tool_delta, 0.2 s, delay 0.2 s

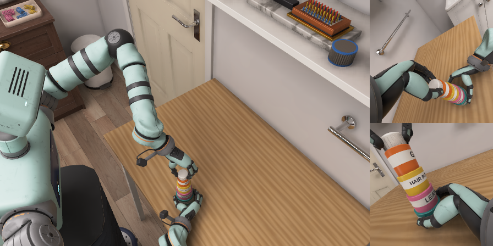R -46 1041 569, -33 37 87, 94 0 35, 52, tips 14 8 105, 18 72 105, 4 73 105. L -46 901 566, 0 100 1, -97 -1 26, 24, tips 17 -21 104, 17 -58 105, 3 -58 105. Base. Camera 1062, -3 76 65, 100 4 0

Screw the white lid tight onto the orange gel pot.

R500500500501500500485t499521497i500486499m500493499 L499499500500500496486t497488497i500508498m501505498 B500500500
